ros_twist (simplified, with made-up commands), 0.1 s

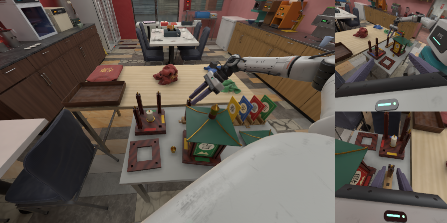R 500 -434 189, 30 55 -78, 88 -47 0, 40. L 415 236 436, 5 -90 -44, -94 -20 29, 128. Base. Head -32 45. Camera 139 -43 609, 60 -37 -71, -53 -85 0

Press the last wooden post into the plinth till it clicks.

right_twist: {linear: {x: 0.032, y: 0.056, z: -0.082}, angular: {x: 0.00, y: 0.00, z: 0.00}}
right_gripper: {position: 0.040}
left_twist: {linear: {x: 0.000, y: 0.000, z: 0.000}, angular: {x: 0.00, y: 0.00, z: 0.00}}
left_gripper: {position: 0.128}
cmd_vel: {linear: {x: 0.000, y: 0.000}, angular: {z: 0.00}}
head: {pan: 0.00, tilt: 0.00}
